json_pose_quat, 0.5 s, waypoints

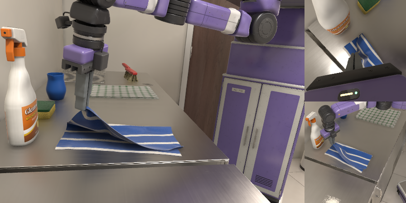R 974 -222 1005, -4 -20 -98, -94 -31 10, 2. Camera 1330 208 1182, -81 -52 -28, -56 83 8
{"arm": {"position": [0.974, -0.222, 1.005], "rotation": [0.093, 0.809, -0.579, 0.041], "gripper": 0.002}}

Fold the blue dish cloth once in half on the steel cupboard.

{"arm": {"position": [0.980, -0.227, 1.014], "gripper": 0.003}}
